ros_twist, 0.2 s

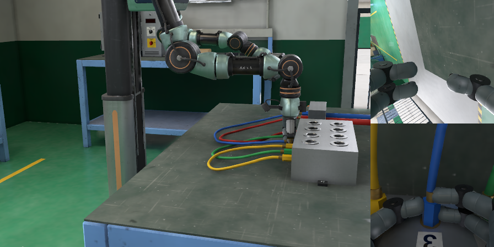R 496 -252 860, 3 0 -100, -1 100 0, 7, tips 0 -15 129, 12 7 128, -12 11 131. L 474 320 996, 81 -8 -57, -54 27 -80, 28, tips 0 23 130, 12 -23 131, -12 -22 131. Base. Camera 457 -1570 1256, -20 95 -24, 98 20 -2

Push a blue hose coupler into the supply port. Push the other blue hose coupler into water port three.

right_twist: {linear: {x: 0.006, y: -0.003, z: 0.002}, angular: {x: 0.00, y: 0.00, z: 0.00}}
right_gripper: {position: 0.000}
right_thumb: {thumb_x: 0.000, thumb_y: -0.007, thumb_z: 0.007}
right_index: {index_x: 0.000, index_y: 0.008, index_z: 0.009}
right_middle: {middle_x: 0.000, middle_y: 0.011, middle_z: 0.004}
left_twist: {linear: {x: -0.002, y: 0.000, z: 0.001}, angular: {x: 0.00, y: 0.00, z: 0.00}}
left_gripper: {position: 0.029}
left_thumb: {thumb_x: 0.000, thumb_y: 0.000, thumb_z: 0.000}
left_index: {index_x: 0.000, index_y: 0.000, index_z: 0.000}
left_middle: {middle_x: 0.000, middle_y: 0.000, middle_z: 0.000}
cmd_vel: {linear: {x: -0.002, y: 0.000}, angular: {z: 0.00}}
